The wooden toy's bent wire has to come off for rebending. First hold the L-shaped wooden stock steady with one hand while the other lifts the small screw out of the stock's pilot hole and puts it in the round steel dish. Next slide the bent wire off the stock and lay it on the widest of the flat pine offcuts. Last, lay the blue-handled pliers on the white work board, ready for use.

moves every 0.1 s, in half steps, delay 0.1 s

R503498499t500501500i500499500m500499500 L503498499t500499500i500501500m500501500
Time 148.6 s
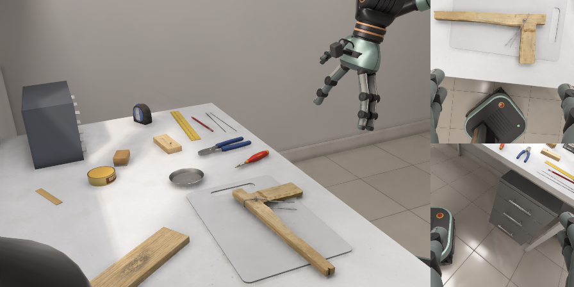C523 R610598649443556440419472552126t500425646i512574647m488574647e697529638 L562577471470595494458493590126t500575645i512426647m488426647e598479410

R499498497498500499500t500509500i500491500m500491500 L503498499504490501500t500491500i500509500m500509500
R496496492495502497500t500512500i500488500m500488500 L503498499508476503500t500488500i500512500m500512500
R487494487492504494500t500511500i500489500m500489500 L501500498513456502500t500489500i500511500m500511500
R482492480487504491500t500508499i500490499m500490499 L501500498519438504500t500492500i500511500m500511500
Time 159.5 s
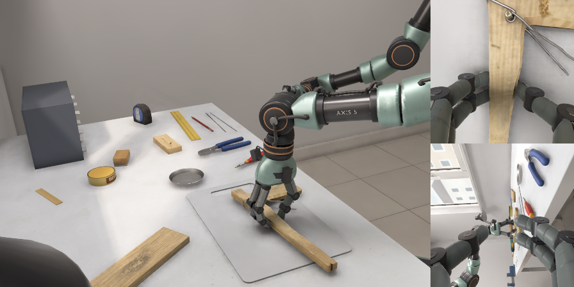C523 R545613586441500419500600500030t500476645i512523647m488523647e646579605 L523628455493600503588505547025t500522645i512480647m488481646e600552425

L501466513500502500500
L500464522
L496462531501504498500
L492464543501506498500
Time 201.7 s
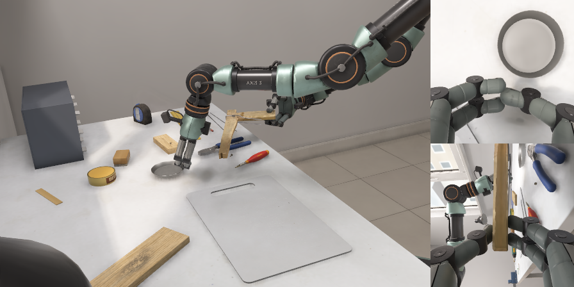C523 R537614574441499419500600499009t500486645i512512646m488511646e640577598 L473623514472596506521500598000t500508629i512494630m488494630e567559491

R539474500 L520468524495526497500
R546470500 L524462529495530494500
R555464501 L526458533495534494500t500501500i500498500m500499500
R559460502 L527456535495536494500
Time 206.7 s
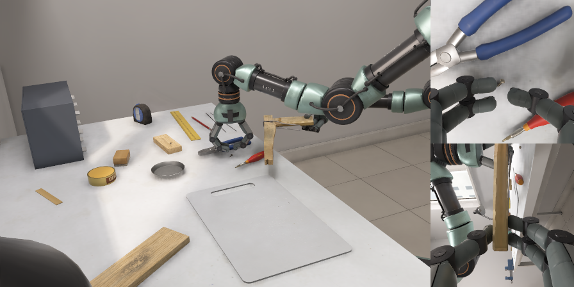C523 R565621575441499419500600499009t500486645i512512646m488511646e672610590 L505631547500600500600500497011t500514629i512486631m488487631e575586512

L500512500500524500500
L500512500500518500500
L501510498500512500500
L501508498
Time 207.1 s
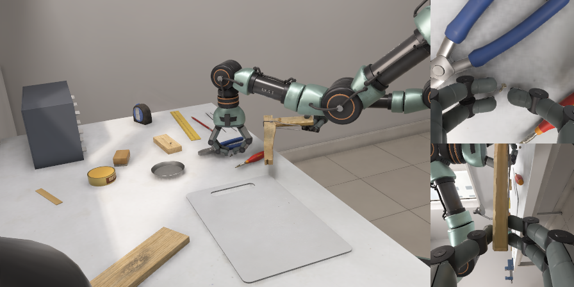C523 R565621575441499419500600499009t500486645i512512646m488511646e672610590 L504634547500600500598500482011t500514629i512486631m488487631e575586512

L503506499
hold
hold
hold
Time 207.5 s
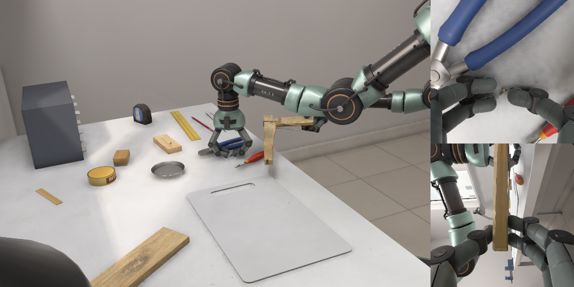C523 R565621575441499419500600499009t500486645i512512646m488511646e672610590 L504635547500600500598500481011t500514629i512486631m488487631e575586512

hold
hold
L501500498
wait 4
L501498498
L502498497
L502498497
hold
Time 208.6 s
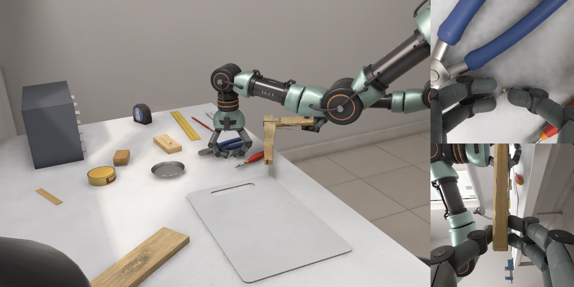C523 R565621575441499419500600499009t500486645i512512646m488511646e672610590 L504635546500600500598500481011t500514629i512486631m488487631e575586512

L501498498
hold
hold
hold
L503498499
L503500499
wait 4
L504498501
Lt500501500
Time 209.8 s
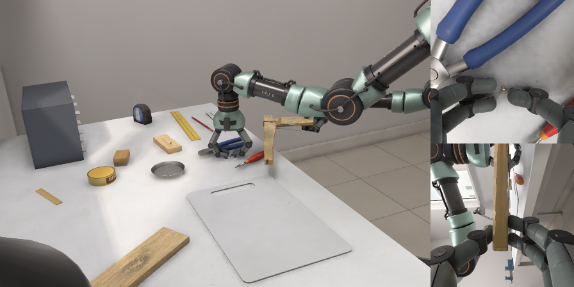C523 R565621575441499419500600499009t500486645i512512646m488511646e672610590 L504635546500600500598500481010t500514629i512487631m488487630e575586512

hold
hold
Lt500495500i500505500m500505500
hold
Li500505500m500505500
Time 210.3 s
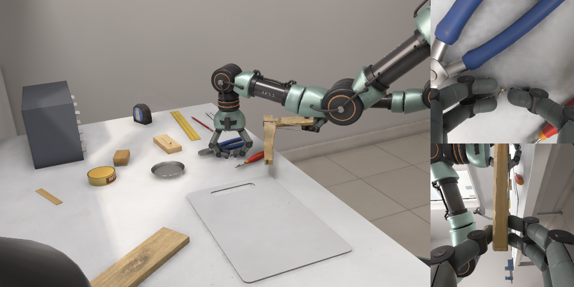C523 R565621575441499419500600499009t500486645i512512646m488511646e672610590 L504635546500600500598500481005t500511629i512490631m488490631e576586512

Lt500496500i500505500m500505500
Li500505500m500505500
Lt500496500
Lt500500499i500500499m500500499
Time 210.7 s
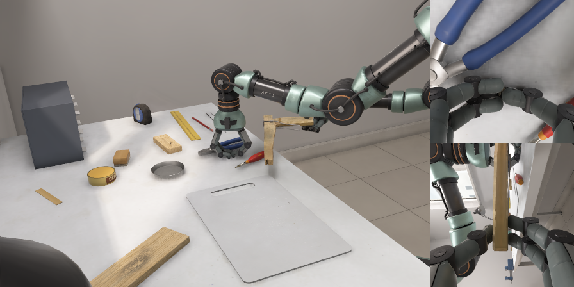C523 R565621575441499419500600499009t500486645i512512646m488511646e672610590 L504635546500600500598500481000t500508630i512493631m488495631e576586512

Li500501498m500499499
hold
Lt500498499i500503499m500501500
Lm500502500
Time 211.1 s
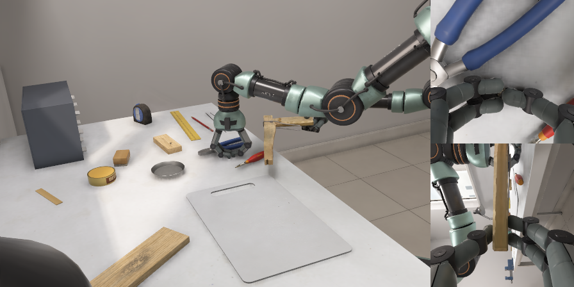C523 R565621575441499419500600499009t500486645i512512646m488511646e672610590 L504635546500600500598500481000t500509629i512493630m488494630e576586512

hold
hold
hold
hold
hold
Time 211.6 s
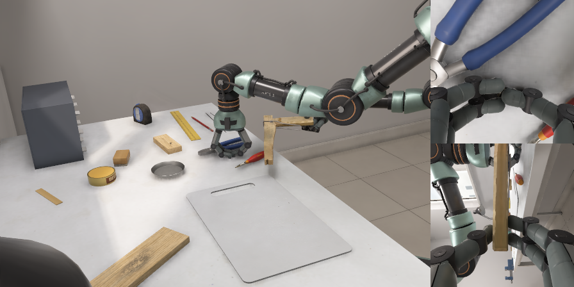C523 R565621575441499419500600499009t500486645i512512646m488511646e672610590 L504635546500600500598500481000t500508629i512494630m488496630e576586512

hold
L500496500
L500492500
L503488499
L503488499
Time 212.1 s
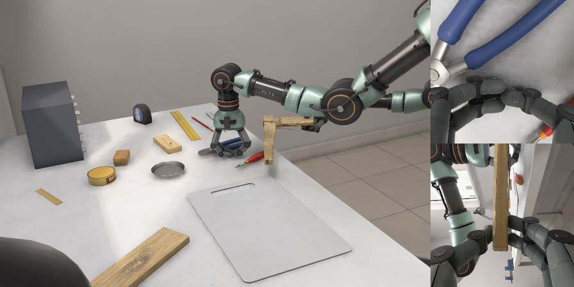C523 R565621575441499419500600499009t500486645i512512646m488511646e672610590 L504634546500600500598500481000t500507629i512495630m488496630e575586512

L503490499
hold
hold
hold
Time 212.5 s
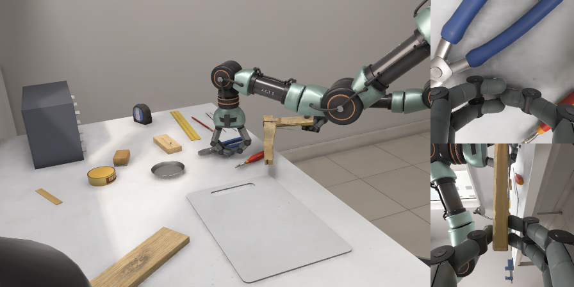C523 R565621575441499419500600499009t500486645i512512646m488511646e672610590 L504633546500600500598500481000t500507629i512496630m488496630e575586512

L501498498500498500500i500499500m500499500
L501496498500494500500t500502500i500497500m500496500
L501496496502488501500t500505501i500493501m500493501
L501498496502484501500t500506501i500493501m500492501
L502500494500482500500
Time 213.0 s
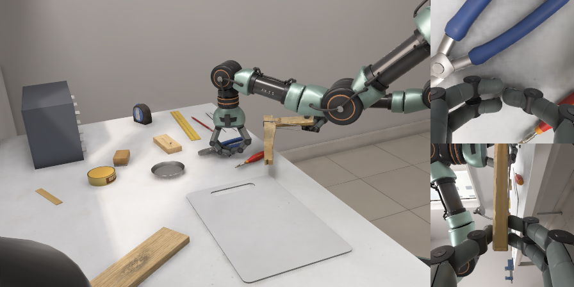C523 R565621575441499419500600499009t500486645i512512646m488511646e672610590 L504633546500600501599500488004t500511629i512490630m488490630e575586511

L501498496500484500500m500497500
L499498497500490500500t500501500
hold
hold
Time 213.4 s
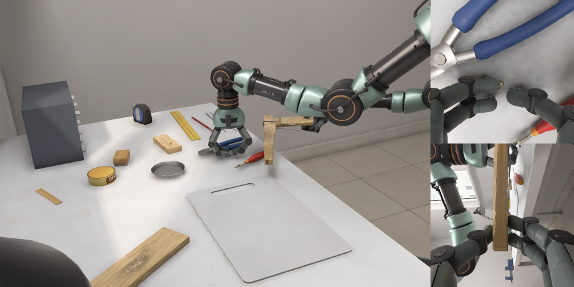C523 R565621575441499419500600499009t500486645i512512646m488511646e672610590 L504633545500600500600500496009t500513629i512488631m488487630e575586511

hold
L501496498500496500500
L502496497500490500500
L502498497500482500500
L502500497500474500500
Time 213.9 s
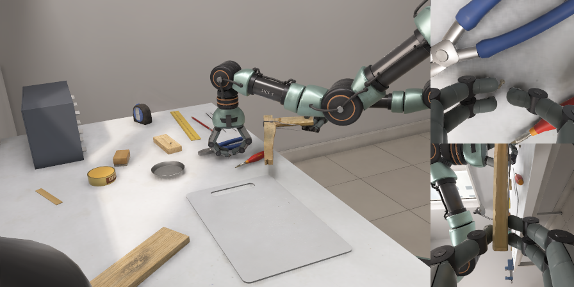C523 R565621575441499419500600499009t500486645i512512646m488511646e672610590 L504633545500600500600500503009t500513629i512488631m488487630e575586511

L499498497500468500500
L499498497500464500500
L499500497500468500500
L502502497500472500500
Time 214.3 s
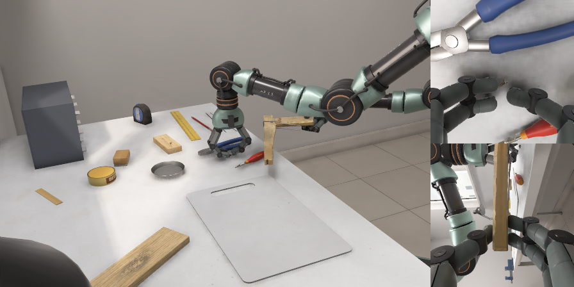C523 R565621575441499419500600499009t500486645i512512646m488511646e672610590 L503633544500600500596499526009t500513629i512488631m488487630e575586511

L502504497500482500500
L503506499500490500500
L503506499
L502504501499498502500
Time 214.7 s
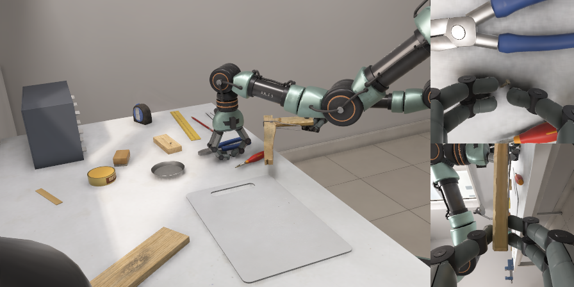C523 R565621575441499419500600499009t500486645i512512646m488511646e672610590 L504635544501600500594499535009t500513629i512488631m488487630e575586510

hold
hold
hold
Lt500495500i500505500m500505500
hold
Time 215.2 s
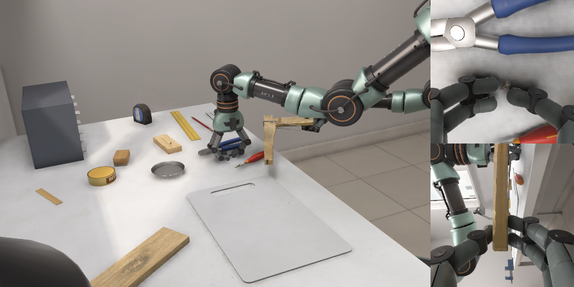C523 R565621575441499419500600499009t500486645i512512646m488511646e672610590 L503635544500600500593500536007t500513629i512489631m488488630e575586511

Lt500495500i500505500m500505500
Lt500496500i500505500m500505500
Lt500499500i500501500m500502500
Lt500499499i500502499m500502499
